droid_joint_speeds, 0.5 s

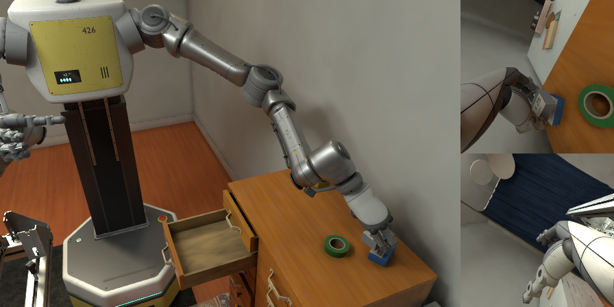R joints 6 24 -33 141 -25 -41 132, 517 -88 511, 50 85 16, 85 -51 9, 104, tips 9 -10 133, 25 112 135, 7 113 135, -11 113 131. L joints 48 53 -56 56 30 -45 22, 791 608 213, 1 54 -84, -100 2 0, 40, tips 14 -22 134, 25 -79 135, 6 -77 135, -11 -47 61. Torso joints 715. Camera 1243 45 862, -78 30 -55, 36 93 0

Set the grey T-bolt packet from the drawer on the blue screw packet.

[0.00, 0.00, 0.00, 0.00, 0.00, 0.00, 0.00, 0.00, 0.000, 0.000, 0.000, 0.000, 0.000, 0.000, 0.000, 0.000, 0.000, 0.000, 0.000, 0.000, 0.05, -0.14, -0.04, -0.34, 0.06, 0.19, -0.11, 0.76, 0.000, 0.000, 0.000, 0.000, 0.000, 0.000, 0.000, 0.000, 0.000, 0.000, 0.000, 0.000, 0.000]
